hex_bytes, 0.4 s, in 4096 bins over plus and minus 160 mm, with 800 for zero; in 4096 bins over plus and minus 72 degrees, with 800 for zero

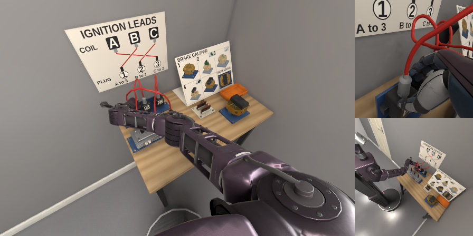R -248 539 504, -37 82 44, 56 -18 81, 41, tips 13 12 105, 21 67 105, 4 66 105, -8 34 53, -18 34 48. Base. Head -23 51. Camera 675, 0 78 62, 100 0 0

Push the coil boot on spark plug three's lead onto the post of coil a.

7C46C15DD8F092D7B56438028247FE7F67E68068047F47FD8077F88108047FA80D800800800800800
